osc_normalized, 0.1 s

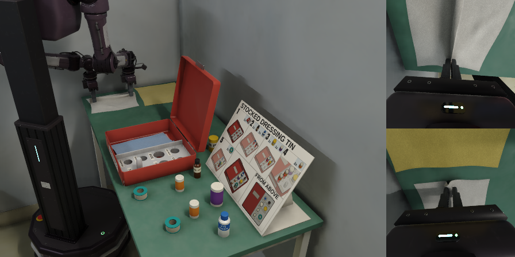R 440 -151 33, 0 0 -100, -75 -66 0, 9. L 311 4 33, 0 0 -100, -76 -65 0, 3. Base. Camera -1177 -1014 868, 82 26 -51, 30 -96 0

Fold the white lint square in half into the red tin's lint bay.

[0.000, 0.000, 0.000, 0.000, 0.000, 0.000, 0.91, 0.000, 0.000, 0.000, 0.000, 0.000, 0.000, 0.90, 0.000, 0.000, 0.000]
